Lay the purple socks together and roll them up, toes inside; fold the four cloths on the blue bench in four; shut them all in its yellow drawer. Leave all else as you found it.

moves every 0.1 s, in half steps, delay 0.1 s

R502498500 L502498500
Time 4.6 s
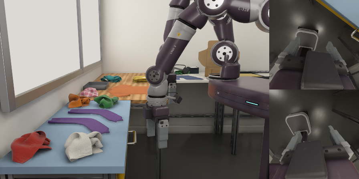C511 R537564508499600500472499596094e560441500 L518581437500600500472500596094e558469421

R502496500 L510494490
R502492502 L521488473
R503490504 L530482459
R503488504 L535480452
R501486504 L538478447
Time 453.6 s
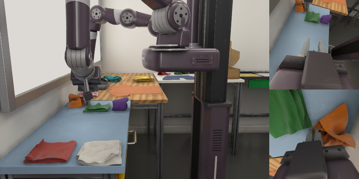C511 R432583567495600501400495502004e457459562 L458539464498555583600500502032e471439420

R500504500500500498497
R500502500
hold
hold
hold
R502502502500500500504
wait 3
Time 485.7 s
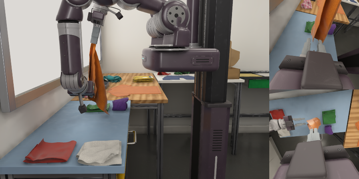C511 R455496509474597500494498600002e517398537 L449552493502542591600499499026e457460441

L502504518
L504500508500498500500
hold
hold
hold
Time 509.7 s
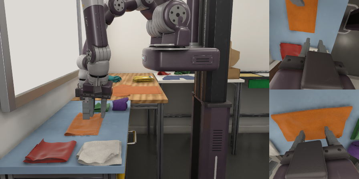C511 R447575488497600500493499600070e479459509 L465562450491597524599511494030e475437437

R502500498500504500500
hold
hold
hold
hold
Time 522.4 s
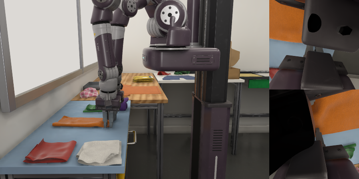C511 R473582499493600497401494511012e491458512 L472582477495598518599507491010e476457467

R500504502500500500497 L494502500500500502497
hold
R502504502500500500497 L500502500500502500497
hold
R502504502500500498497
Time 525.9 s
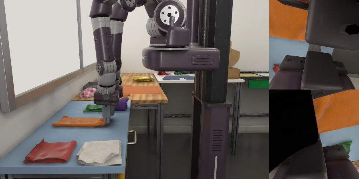C511 R472577499494600497401494511003e491453512 L470577478495598518599507490002e476451466

R476468502498500502500 L474468502
R468460504496500502500 L464460505
R458456505496498502500 L460458507
R452458505496498502500 L454460507500500502500
R450460505496500504500 L450462505
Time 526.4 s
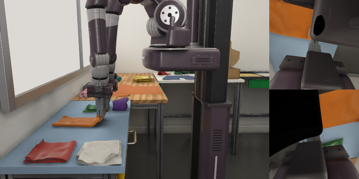C511 R465568500493600495401493511003e486445514 L462568478494598518599508490002e473443466

R452464507 L448464507500500502500
R448472507496500502500 L446472507500500502500
R442482507494500504500 L442482507
R440494507494500504500 L440494507500502504500
R440508505496500504500 L440508507
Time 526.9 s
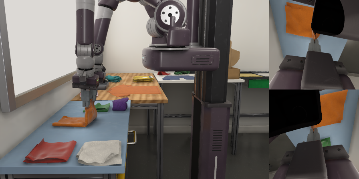C511 R448560502490599490401491511003e482441522 L446560480492598518599509490002e465436466

R446522505496500504500 L440520507
R450530505496500504500 L444528505502500504500
R454536507496500504500 L448534505
R458540505496500506500 L452538507
R464538505 L458536505500500504500
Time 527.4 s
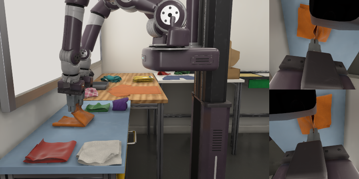C511 R434568503488598487401489511003e474453524 L431568482491598519599511489002e458447466

R474528504498500504500 L470526502
R486516502 L482514502
hold
hold
L502498500
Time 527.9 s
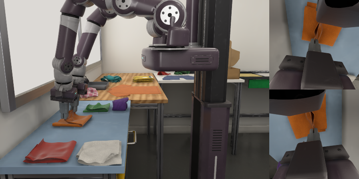C511 R428573504486598485401487511003e472458525 L425573482489598519599513489002e456452466

hold
hold
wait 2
R502498500
hold
hold
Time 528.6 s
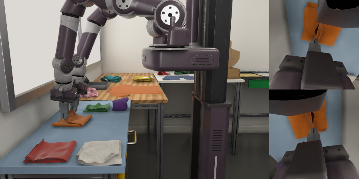C511 R428573504486598485401487511003e472458525 L425573482489598519599513489002e456452466

R494500500498500500500 L496502502
R486504502 L488506504
R480510504496498502500 L480510504500500502500
R478514504 L476512504
R480518502498500502500 L478516504
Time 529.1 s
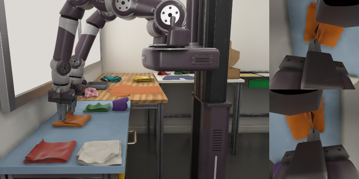C511 R425575504485598483401487511003e471460526 L422575483489598519598513489002e456455466

R484520502 L484520502
R490518502 L490518502
R494512500 L494512502
hold
L502500500
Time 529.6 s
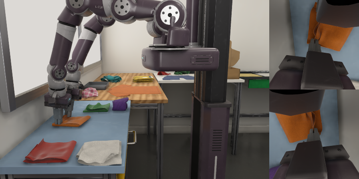C511 R421580505485597483401487511003e468466526 L418580484489597519598514489002e454461466

hold
hold
R502498502500500500529 L502500500500500500530
hold
hold
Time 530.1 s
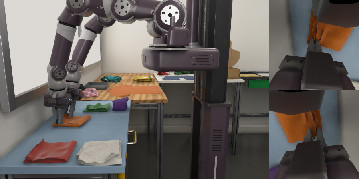C511 R421580505485597483402487511032e468467526 L418580483489597519598514489032e454461466

hold
hold
hold
R502494500 L504490498
R502488502 L506478494
R504480506 L512468486
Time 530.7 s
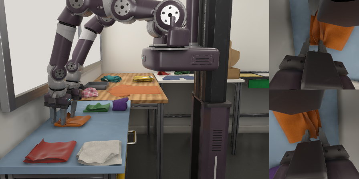C511 R421579505485597483402487511032e469466527 L418579483488597519598514489032e455459466

R506474508 L518460478502500498500
R508472510 L524458474504498498500
R510474510 L530462470504498496500
R512476512 L532466468504498496500
R514474514 L532468470504498496500
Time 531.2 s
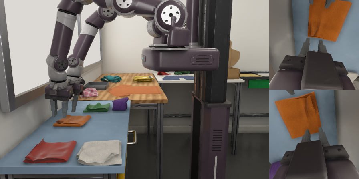C511 R423573507485597483402486511032e470460528 L422569477490597521599513491032e456450461

R514478512 L528472474504498496500
R512484508500502500500 L524478480504498498500
R506490506 L516486488
L508494494
hold
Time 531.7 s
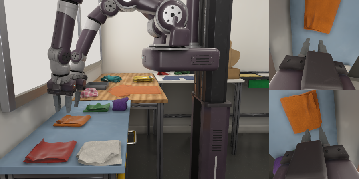C511 R425568509484597483402486512032e472455530 L428563471491597524599511493032e459443455

hold
hold
L512496490500490498534
L520494476498482498500
L525494466498476500500
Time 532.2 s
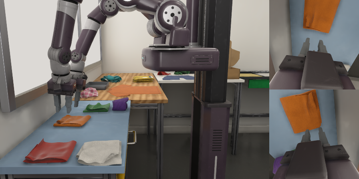C511 R425569510484597483402486512032e472455530 L429563469491597524599510498055e459441454

L531494460498470498500
L533494455498466498500
L533494455496466498500
L535494455496468498500
L535494457496468498500
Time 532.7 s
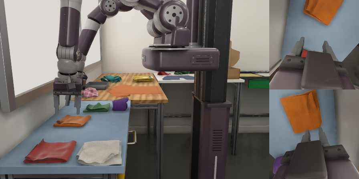C511 R425569509485597483402486512032e472455530 L437561457486597518596509526066e462437447

L535494455496466498500
L535494455496466496500
L535494455498466496500
L533494457498468498500
L531498462498468498500
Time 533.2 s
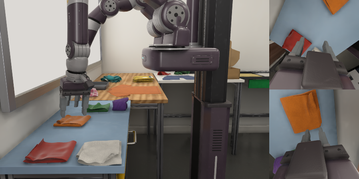C511 R425568509485597483402486512032e472455530 L445560446484598512585508552066e467435441

L531500466498468496500
L530504470498468494500
L526506474498468494500
L526508474500468494500
L528508474500468494500
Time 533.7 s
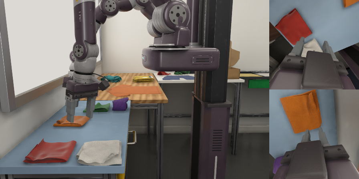C511 R425569509484597483402486512032e472455530 L453561436485599506563505577066e472436434

L528510474500466494500
L528510476500466494500
L526508474500468494500
L526508474500468494500
L528508476500468494500
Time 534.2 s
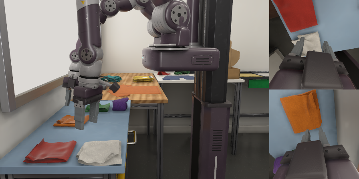C511 R425568509484597483402486512032e472455530 L460564428489599503536502593066e475438429

L526508476500468494500
L526508474500468494500
L526508476500468494500
L520506480500474496500
L514502486500482498500
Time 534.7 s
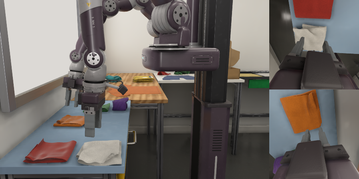C511 R425568509484597483402486512032e472455530 L467567421494600501507499600066e477441423

L508500494
hold
L502498502
Le468498488
hold
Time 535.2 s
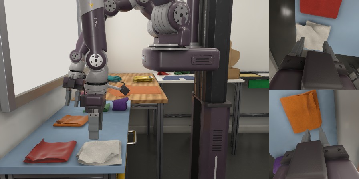C511 R425569509484597483402486512032e472455530 L468567419495600501502499600066e477441422

hold
L504508504498500500500
L506520508
L508528510
L508534510
L508536510
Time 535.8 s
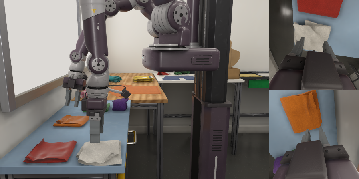C511 R425568509484597483402486512032e472455530 L469573421495600500502500600066e477447423

L508536508
L504528506
L504518504
hold
L502500502
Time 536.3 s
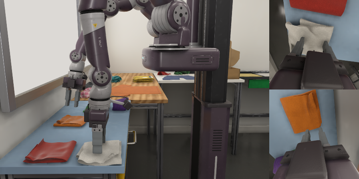C511 R425568509484597483402486512032e472455530 L470581422495600500502500600066e476454423

hold
hold
L502500500
L502502500
L502504502
L502502502
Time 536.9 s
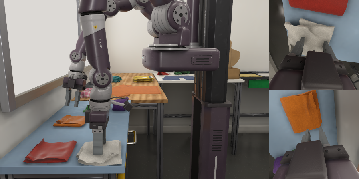C511 R425568509484597483402486512032e472455530 L470581422495600500502500600066e476455423

hold
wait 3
L500500510
L500500522
L500500532498500500500
L499498538
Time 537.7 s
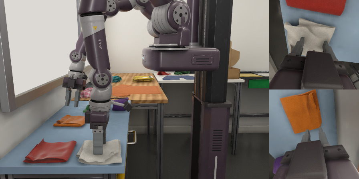C511 R425568509484597483402486512032e472455530 L470582424495600500502500600066e475455425

L499498542
L499498540
L499498538
L499498538
L500498532
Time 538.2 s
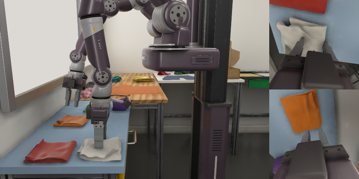C511 R425568509484597483402486512032e472455530 L469582436495600499501501600066e472455437

L500498522
L500498512
hold
L502500500
hold
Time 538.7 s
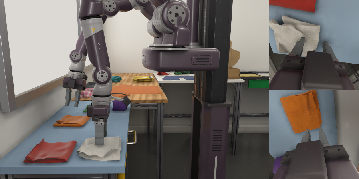C511 R425568509484597483402486512032e472455530 L469582440495600499502501600066e471455440

hold
hold
L502492500
L502486500
L502480500
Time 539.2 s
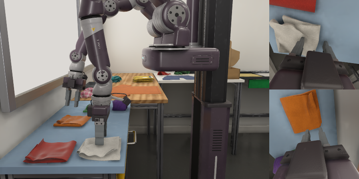C511 R425569509484597483402486512032e472455530 L469581440495600499502501600066e472454440

L502478500502500500500
L502480500
L500486500
hold
hold
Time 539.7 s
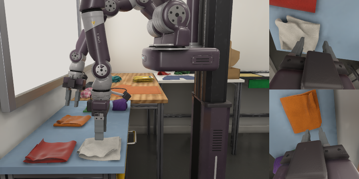C511 R425569509484597483402486512032e472455530 L469577439495600500502500600066e473450439

L502498500
hold
L502498498500500500494
L502494484
L502490468502500498494
L499488452504500498500
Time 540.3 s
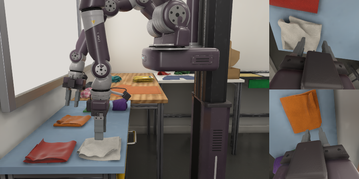C511 R425568510484597483402486512032e472455530 L469576436496600501502499600054e474449435

L499488440504500498494
R502498500 L501494436
L499500434502500500494
L497506434502500500500
L497510436502500500494
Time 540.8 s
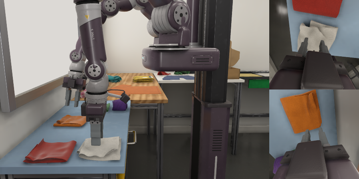C511 R425568509484597483402486512032e472455530 L469575418496600505502495600042e474448417

L497508450502500500500
L499506466500500500494
L500502484
hold
hold
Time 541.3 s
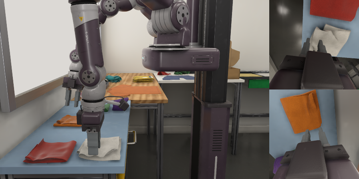C511 R425568509484597483402486512032e472455530 L468577410497600506502494600030e474450409

hold
L502504498500502500500
L504510498502504500500
L506516498502506500500
L504518498500508500500
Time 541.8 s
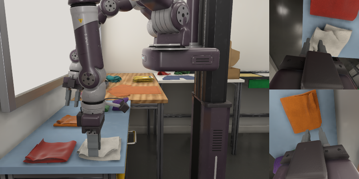C511 R425568509484597483402486512032e472455530 L469579409497600507505493600030e473452407

L504514500
L504508500500504500500
hold
hold
L502498502
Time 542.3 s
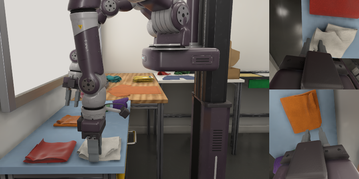C511 R425568509484597483402486512032e472455530 L469582409497600507508493599030e473455406

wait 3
L502500502
L502504502
L502504502
L502502502
L502502502
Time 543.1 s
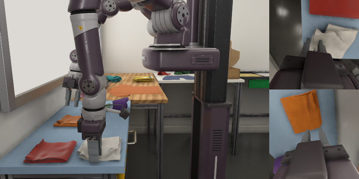C511 R425568509484597483402486512032e472455530 L469583409497600507508493599030e473456406

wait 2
L502502504500500500497
L502502506
L502502510
L502502510500500500497
L502502510
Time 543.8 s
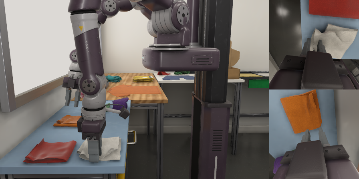C511 R425568509484597483402486512032e472455530 L469583410498600507508494599024e473456408

L502502510500500502497
L502502510
L502502508500500500497
L504502508
L504502506500500500497
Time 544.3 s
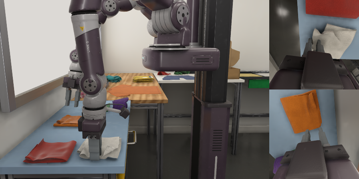C511 R425568509484597483402486512032e472455530 L469583411497600506508494599019e473456409

L502502504
L502502502500500500497
hold
L502502502500500500497
hold
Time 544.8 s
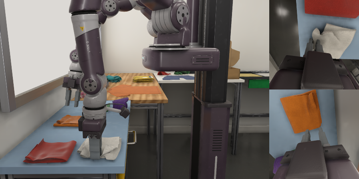C511 R425568509484597483402486512032e472455530 L469583411497600507508494599012e473456409

L502502500500500500497
hold
L502502502500500500497
hold
L502502502500500502497
